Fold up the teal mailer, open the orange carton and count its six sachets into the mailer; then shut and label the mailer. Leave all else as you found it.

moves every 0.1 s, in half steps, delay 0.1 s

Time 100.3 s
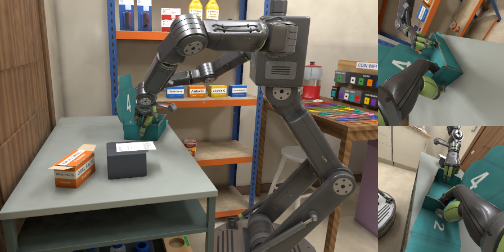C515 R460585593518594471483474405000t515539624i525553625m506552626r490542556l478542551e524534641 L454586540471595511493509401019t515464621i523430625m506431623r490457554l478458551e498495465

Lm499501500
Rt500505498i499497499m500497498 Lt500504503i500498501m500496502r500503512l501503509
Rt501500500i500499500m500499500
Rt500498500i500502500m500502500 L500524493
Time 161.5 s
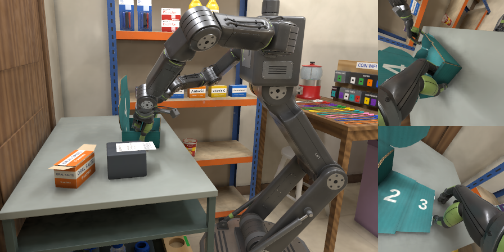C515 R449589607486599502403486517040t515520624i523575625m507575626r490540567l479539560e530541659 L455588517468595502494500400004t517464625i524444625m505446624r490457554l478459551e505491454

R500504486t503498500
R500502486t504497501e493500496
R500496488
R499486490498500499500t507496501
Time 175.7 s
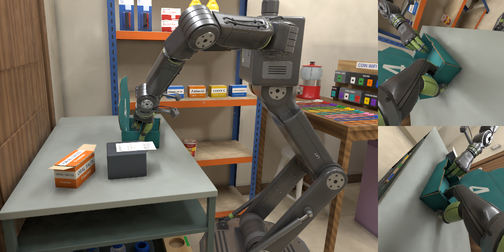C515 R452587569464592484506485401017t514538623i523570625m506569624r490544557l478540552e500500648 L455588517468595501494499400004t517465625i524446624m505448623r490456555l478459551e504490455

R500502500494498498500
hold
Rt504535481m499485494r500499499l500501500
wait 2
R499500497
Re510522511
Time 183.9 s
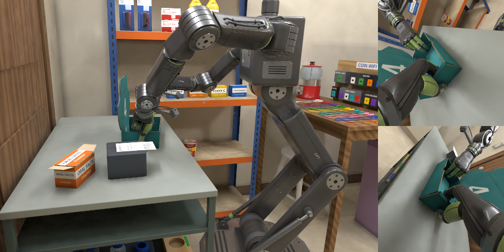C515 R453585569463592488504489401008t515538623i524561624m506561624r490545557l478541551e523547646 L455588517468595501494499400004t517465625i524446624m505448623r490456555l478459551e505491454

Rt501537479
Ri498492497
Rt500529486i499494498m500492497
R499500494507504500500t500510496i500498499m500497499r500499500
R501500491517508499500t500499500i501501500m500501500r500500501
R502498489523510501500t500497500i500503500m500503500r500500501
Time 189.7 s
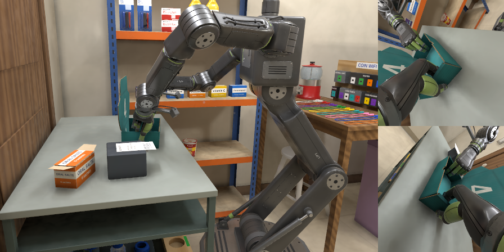C515 R452587569466594492502492400004t514537623i523555624m506557624r490544556l478542551e521546646 L455588516468595500494498400004t517464625i524445625m505447624r490456556l478459551e504489455

R480500494498494499500i499490496 L492496497504490500500
R478500493498492499500 L492494497502488501500
R477500492500490500500 L490494496502488501500
R477500492500490500500 L489494498502488501500
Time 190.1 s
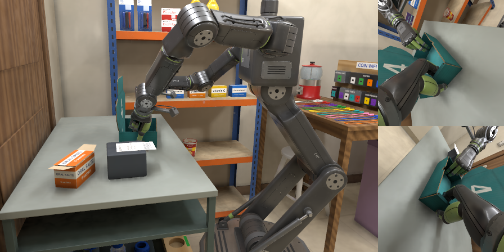C515 R447587568467594490508492401004t514537623i524556625m506557624r490543556l478542551e517545642 L452587515468595498502498400004t517464625i524445625m505447624r490456556l478459551e504488455

R477500492498490499500 L490496496502488501500
R475500494498492499500 L489496498502488501500
R475500494500492500500 L489496498503490499500
R477500492500490500500 L494498498
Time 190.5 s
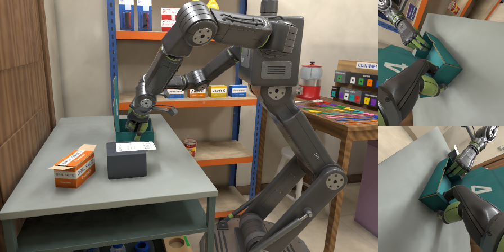C515 R441587566468594487514491401004t514537623i524556625m506557624r490543556l478542551e512543636 L450587514468595495510498401004t517465625i524445625m505447624r490456556l478459551e504487456

R478498493500490500500 L500500500500498500500
R489500495
hold
hold
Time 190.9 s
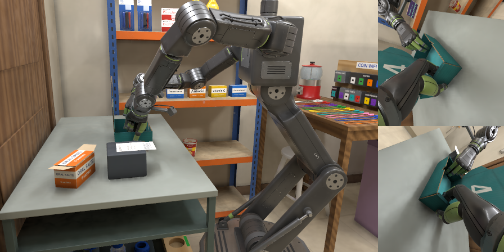C515 R438587566469594486519492402004t514537623i524555624m506557624r490543556l478542551e510541633 L449587514468595495511498401004t517464625i524445625m505447624r490456556l478459551e503487457

Rt502518493i498492496m500492496 Lt501477491i498509496m500508495
Rt501506498i499497499m500497499 Lt500492498i499503499m500503499
Rt500499500i500501500m500501500 L503498502502500501500t500501500i500499500m500499500
Rt500497500i500503500m500503500 Lt500503500i500497500m500497500
R503502499t500496500i500505500m500505500 Lt500504500i500495500m500495500
Rt501487500i500513500m500512500r500498504l500498504 Lt499513499i500485500m500485501r500501502l500500503
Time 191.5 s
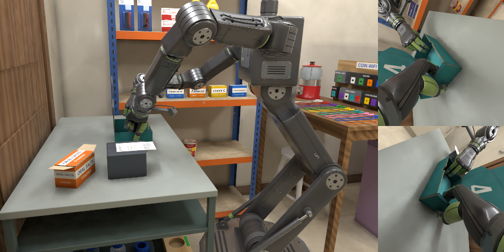C515 R438587565469594486519491402011t514533623i523559624m506560624r490543555l478542551e510541633 L450587514468595495511499401011t517468625i524441625m505444624r490457556l478459551e504488456

Rt501486501i500512501m500511501r500498505l500499503 Li500488501m501486501r500502506l500501503
Rt501491501r500498510l501498506 Lt499507499r500501504l500501504
R502502501t500498501r500499509l501499503 Li500498500m501496500r500503504l501501504
Rr499500508l500500502 Lt499499500r500502505l500500503
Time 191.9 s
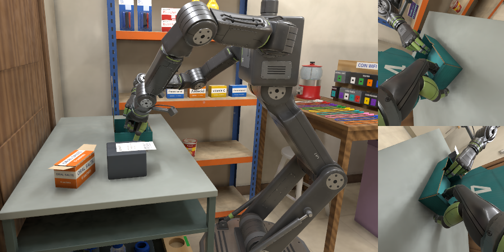C515 R438586565468594485519491402034t515522624i523570625m506571625r490540563l479539556e510541633 L450587514468594495511499401034t516478624i524430626m506430625r490459560l478460556e504488456

Rt500501500r499500507l500500502 Lr500502506l500500502
Rr499501507 Ll500500502
R502502501 L501500498r500500505
R502484501500500496500r500501505l501500502 L501488498501498498500r500499505
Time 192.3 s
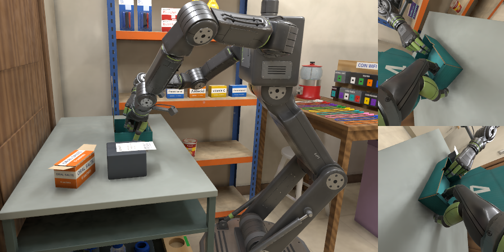C515 R438586566468594485519491402033t515523624i523570625m506571625r489540568l478539558e510541633 L450587514467594495511499401034t515478624i524430625m506429625r490461564l478460558e504487456

R502462501497500493500 L503472499504498498500r500499505
R501436506494500491500 L506452499508496498500r500499501l501501501
R507422514490500489500r500501497 L508440498513494499500r500499499
R517422530483504489500 L513434494516492501500r500500498
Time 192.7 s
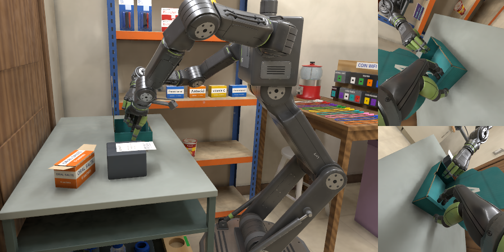C515 R439574567475595481518485403033t515523624i523570625m506571625r490541571l479539560e508537636 L450578514469595500514505401034t515478624i524429625m506429625r490460568l479461559e507482452

R525434539477508488500 L516436489516490501500
R538450548475510487500r500500498 L519438481516490501500
R550464551477508488500 L522444474514492500500
R562474552480508490500r500499499 L524454463512494500500
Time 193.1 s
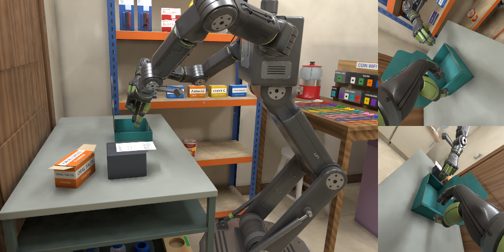C515 R447563576481592466510467406033t515523624i523570625m506571625r490541568l479539560e516539648 L454564510468594510521517404034t515478624i524429625m506429625r490460567l479461560e518478442

R569480551482508491500r500499499 L526462452510494499500
R571482553482508491500 L527468446508492498500e560502455
R565484547482506491500 L526472448506492499500e560510458
R541490529 L516484468e538510474
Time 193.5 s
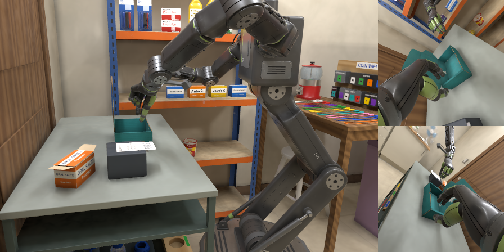C515 R462558587485588455502454411033t515523624i523570625m506571625r490540567l479539560e531541661 L460557500467593514526523406034t515478624i524429625m506429625r490460567l479461560e531479431

R513496509497500498500 L505494489e508502495
L498500499500500500500e496498502
hold
hold
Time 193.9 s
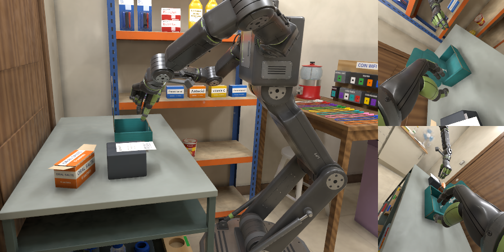C515 R463558588486587453501453412033t515523624i523570625m506571625r490540567l479539560e533541662 L460557498467593514527524407034t515478624i524429625m506429625r490460567l479461560e532479431

R504498500
hold
R504498500
R506498502 L501496498
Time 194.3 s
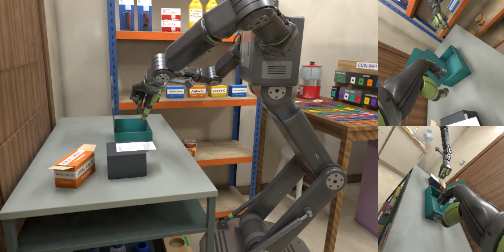C515 R464558588486587453501453412033t515523624i523570625m506571625r490540567l479539560e533540662 L461557498467593514527524407034t515478624i524429625m506429625r490460567l479461560e533479431

hold
hold
L503498502 B500500501
B501498508
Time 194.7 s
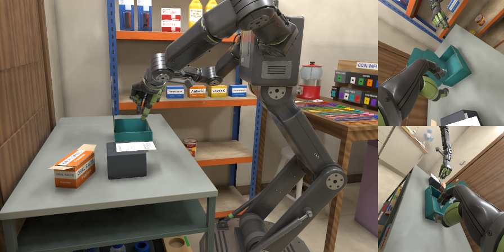C515 R464558588486587453501453412033t515523624i523570625m506571625r490540567l479539560e534540663 L460557498467593514527524407034t515478624i524429625m506429625r490460567l479461560e533479430

B503495524
B506492541
B507490553
B507489556
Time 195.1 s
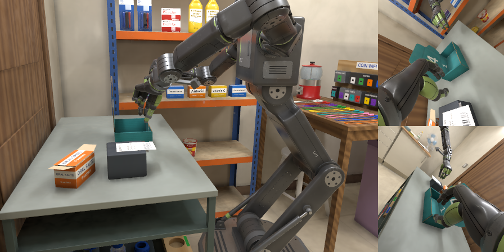C515 R459558578491587452511453412033t515523624i523570625m506571625r490540567l479539560e519540660 L465557488466593510537524410034t515478624i524429625m506429625r490460567l479461560e544479429

L502498501 B507490551
B505493536
B502497519
hold
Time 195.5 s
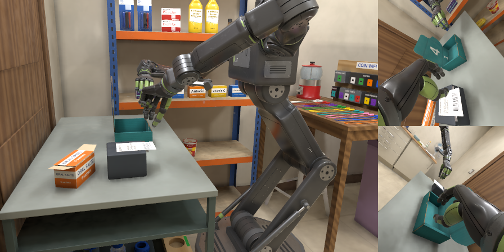C515 R454558567497587451521453414033t515523624i523570625m506571625r490540567l479539560e506540656 L471557479465593506547524415034t515478624i524429625m506429625r490460567l479461560e556479429

hold
hold
hold
hold
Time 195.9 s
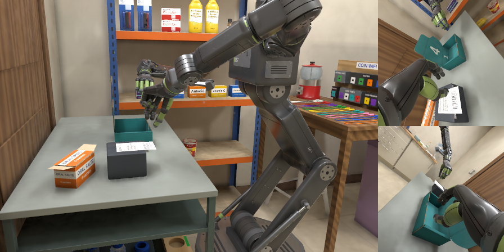C515 R455558567496587451521453414033t515523624i523570625m506571625r490540567l479539560e506540655 L472557478465593507547524415034t515478624i524429625m506429625r490460567l479461560e557479429

hold
R502494497497500501500
R502486489492502502500
R501476484485504505500e504502500
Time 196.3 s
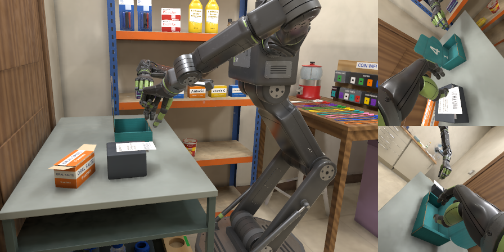C515 R454557566496586449521451415033t515523624i523570625m506571625r490540567l479539560e506541655 L471557478465593506547524415034t515478624i524429625m506429625r490460567l479461560e557479429

R498466477477508507500e505502503
R495454471470510507500e508506503
R493444470464514508500e509508501
R489434472461518508500e513510501
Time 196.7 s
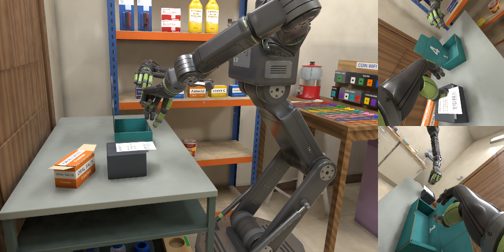C515 R453547559487573432518435426033t515523624i523570625m506571625r490540567l479539560e507542656 L471557478465593506547524415034t515478624i524429625m506429625r490460567l479461560e557479429

R485428476458522506500e513512501
R480424483456528502500e515512502
R474428493458534499500e518514502
R469432504460538496500e521514501
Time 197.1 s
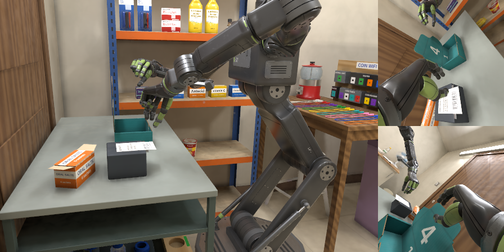C515 R447530554470548418506415448033t515523624i523570625m506571625r490540567l479539560e511544657 L471557478465593506547524415034t515478624i524429625m506429625r490460567l479461560e557479429

R464440515460542491500e521514501
R461456525466544486500e521514501
R460476533475546477500e522516502
R464496538482544472500
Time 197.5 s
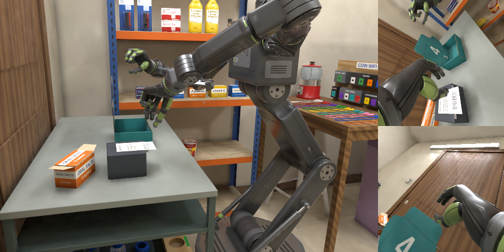C515 R439520558450533420486406470033t515523624i523570625m506571625r490540567l479539560e514546657 L471557478465593506547524415034t515478624i524429625m506429625r490460567l479461560e557479429

R470516540488542466500e523514501
R480534539496538462500e522512502
R492552535504532460500e522510502
R504564531508526458500e522510502
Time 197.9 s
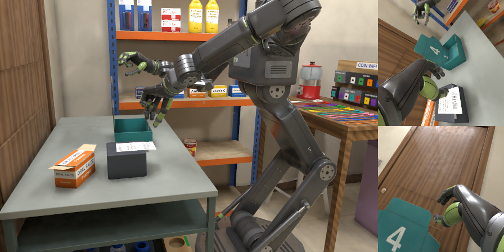C515 R432528568438547437451414485033t515523624i523570625m506571625r490540567l479539560e520549659 L471557478465593506547524415034t515478624i524429625m506429625r490460567l479461560e557479429

R516568527511522457500e519508503
R526570522515516458500e517506504
R534566517518508461500e515504502
R539560513518504464500e512504503
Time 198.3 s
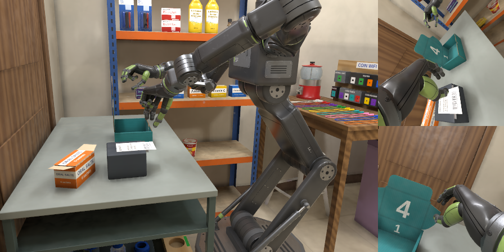C515 R438544574450571450425436485033t515523624i523570625m506571625r490540567l479539560e525550659 L471557478465593506547524415034t515478624i524429625m506429625r490460567l479461560e557479429

R541552510516502468500e510504504
R540542509513500475500e508502503
R533532507512498481500e508500503
R526520505509496487500e503500502
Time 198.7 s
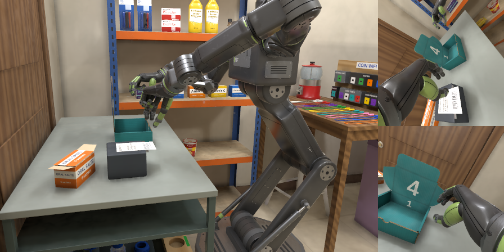C515 R447555576465584459414454479033t515523624i523570625m506571625r490540567l479539560e527551660 L471557478465593506547524415034t515478624i524429625m506429625r490460567l479461560e557479429

R514510504504498490500
hold
hold
hold
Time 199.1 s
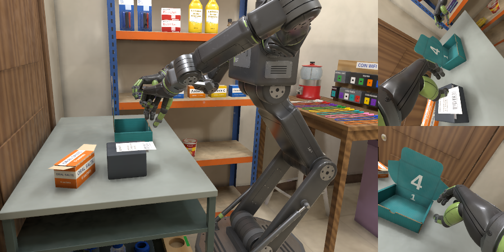C515 R448557576469586460412458477033t515523624i523570625m506571625r490540567l479539560e527551660 L471557478465593506547524415034t515478624i524429625m506429625r490460567l479461560e557479429

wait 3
L494494501501500503500
L480486501499498509500
L465480503499496513500
L452472505498496518500
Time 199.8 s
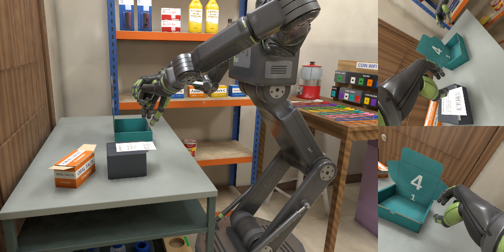C515 R448557576469586460412458477033t515523624i523570625m506571625r490540567l479539560e527551660 L467554479459591506547526416034t515478624i524429625m506429625r490460567l479461560e556480429

L439464506498496522500
L429456507497492527500
R503498499 L420448506497490531500
L414440504497488531500
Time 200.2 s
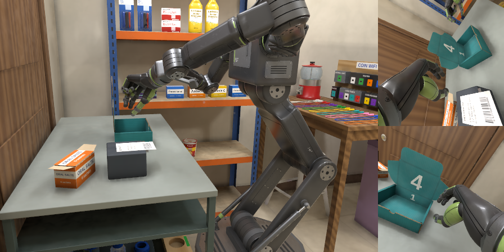C515 R448557576469586460412458477033t515523624i523570625m506571625r490540567l479539560e527551660 L450545479442582501546533417034t515478624i524429625m506429625r490460567l479461560e550483431

L411434502498484532500
L410430499499480535500
L412430493500476533500e465530513
L417430485501472529500e464538515
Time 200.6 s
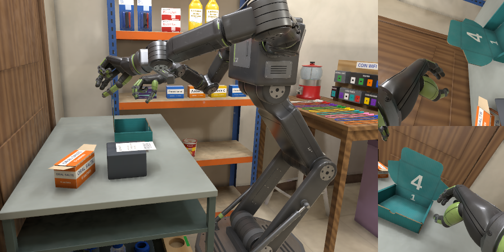C515 R448557576469586460412458477033t515523624i523570625m506571625r490540567l479539560e527551660 L429529478425566490548544424034t515478624i524429625m506429625r490460567l479461560e542487434

R502498501 L425438476502468523500e466542516
L433450467505466518500e465548518
L443462459508464510500e467554522
L456480450510464504500e473554520
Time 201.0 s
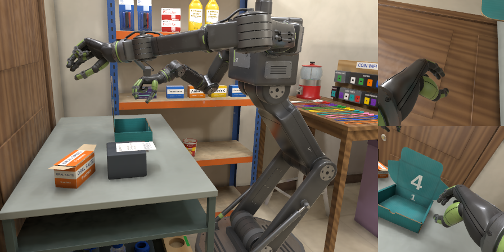C515 R448557576469586460412458477033t515523624i523570625m506571625r490540567l479539560e527551660 L413518470423557473560553440034t515478624i524429625m506429625r490460567l479461560e534496438

L468498446512464496500e473556523
L479520444513464487500e477560525
L491540444515468481500e481560526
L500554448517474477500e487556525
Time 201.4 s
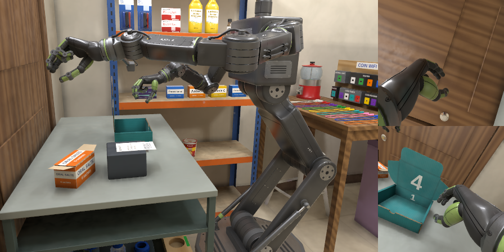C515 R448557576469586460412458477033t515523624i523570625m506571625r490540567l479539560e527551660 L408523458437567460578551463034t515478624i524429625m506429625r490460567l479461560e529508443

L510564454519478474500e489554524
L518572464520482472500e492550523
L524574473520486472500e495548523
L527574480518490471500e498542522
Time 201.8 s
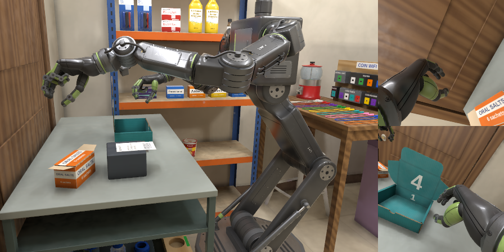C515 R448557576469586460412458477033t515523624i523570625m506571625r490540567l479539560e527551660 L412540449459584465591537482034t515478624i524429625m506429625r490460567l479461560e528520448

L529570488519494474500e497536519
L530562493518498479500e499532516
L527552498515500481500e500526514
L522540500512500484500e500518512
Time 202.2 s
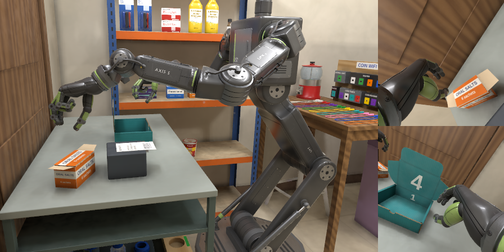C515 R448557576469586460412458477033t515523624i523570625m506571625r490540567l479539560e527551660 L419555448476594476597522488034t515478624i524429625m506429625r490460567l479461560e529527451

L516528501509500489500e499512509
L511516502506500494500e500508507
L506504502
hold
